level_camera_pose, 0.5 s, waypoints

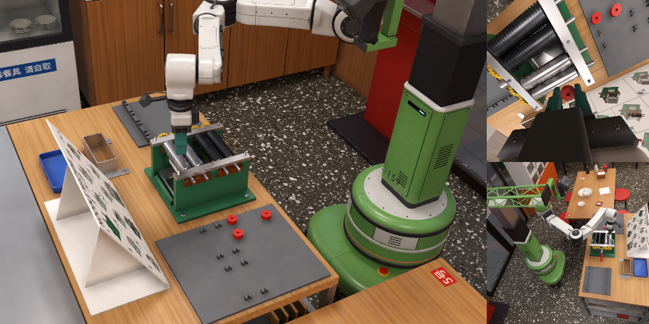R -104 944 1272, 0 100 0, 15 -1 -99, 26. Base. Camera 1953, 4 61 79, 100 -6 0
R474736568500600500515499401026 B500500500

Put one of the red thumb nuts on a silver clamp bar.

R457738589500600500564499424000
